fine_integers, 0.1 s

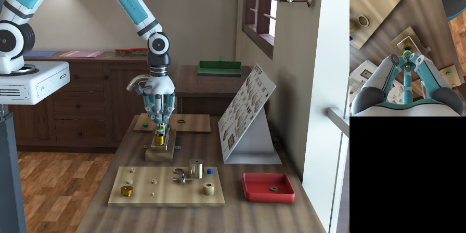R 518 52 936, 0 0 -100, -3 100 0, 4, tips 0 -9 147, 9 -2 148, 6 9 148, -7 9 147, -10 -3 148. Base. Camera 678 -1242 1352, -8 95 -30, 100 8 0
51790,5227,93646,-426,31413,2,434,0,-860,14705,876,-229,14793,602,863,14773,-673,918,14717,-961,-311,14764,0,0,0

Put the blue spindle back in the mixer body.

51699,5243,93359,-424,31410,9,0,0,-406,14509,84,23,14360,195,158,14367,-259,466,14424,-161,-34,14306,-12,15,0
